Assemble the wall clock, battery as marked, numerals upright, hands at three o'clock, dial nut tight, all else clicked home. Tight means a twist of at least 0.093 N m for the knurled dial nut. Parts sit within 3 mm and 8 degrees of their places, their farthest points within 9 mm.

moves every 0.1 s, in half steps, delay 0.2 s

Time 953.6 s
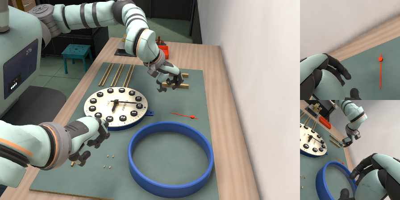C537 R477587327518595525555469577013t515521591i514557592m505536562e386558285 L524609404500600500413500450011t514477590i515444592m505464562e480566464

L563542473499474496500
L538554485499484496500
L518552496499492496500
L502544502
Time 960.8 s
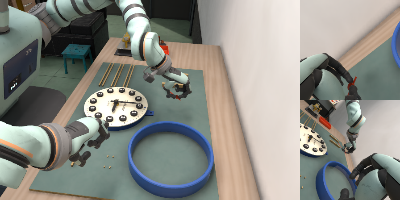C537 R477587327518595525555469577013t515521591i514557592m505536562e386558285 L522610400504600501401503511002t514473590i515453592m506463556e474543471

L425498512501600504500t501495498i501505497m500500498
L425498512501600504500
L425500512498602502500
L425498512498602502500
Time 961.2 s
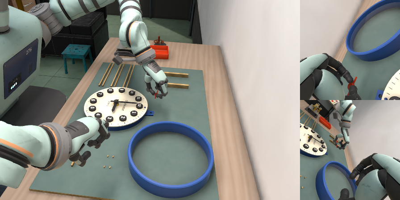C537 R477587327518595525555469577013t515521591i514557592m505536562e386557285 L505610402502600500435502576002t514472590i516453592m506463554e474548491

L427498512500600502500
L427498510500600502500
L427500510499602504500
L429504510499598504500
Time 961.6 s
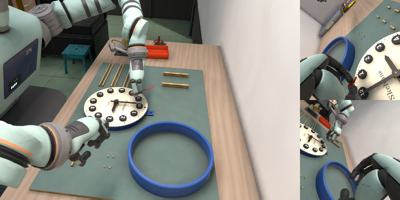C537 R477587327518595525555469577013t515521591i514557592m505536562e386557285 L489610404502600499505501600002t514472590i516453592m506463553e475559499

L437510509500586502500
L458524506500554502500
L482534502500524502500e508526485
L494524503
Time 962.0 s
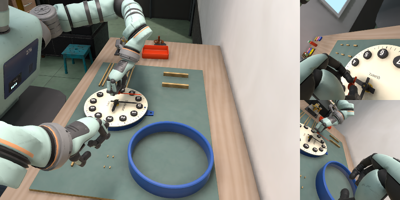C537 R477587327518595525555469577013t515521591i514557592m505536562e386557285 L476613406500600498560501580002t514472590i516453592m506463553e478568495

hold
hold
hold
hold
hold
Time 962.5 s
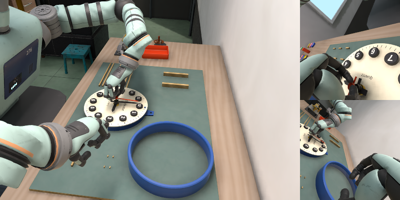C537 R477587327518595525555469577013t515521591i514557592m505536562e386558285 L476616406499600499563502578002t514472590i516453592m506463553e478569494

L502498500
L502498498
hold
hold
hold
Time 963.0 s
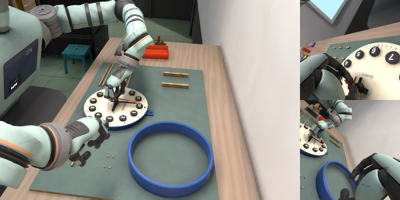C537 R477587327518595525555469577013t515521591i514557592m505536562e386558285 L476616405499600499563502578002t514472590i516453592m506463553e478570493

L495500505498496498500
L493504507495494497500
hold
L496498503498500498500
